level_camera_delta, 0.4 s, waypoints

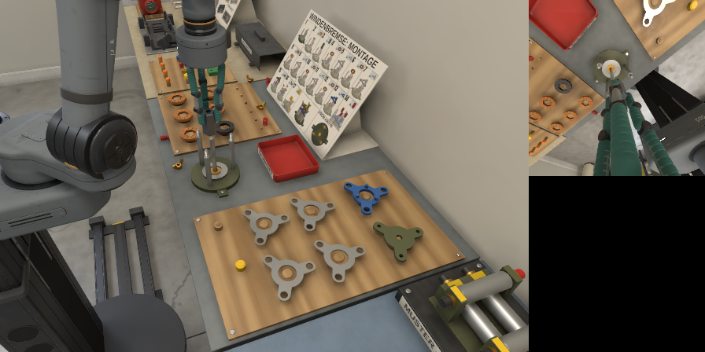R -124 498 746, -1 100 -1, 36 0 -93, 29. Base. Camera 1549, 1 68 73, 100 -1 0

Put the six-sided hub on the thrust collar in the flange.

R501516506501502499491 B500500500
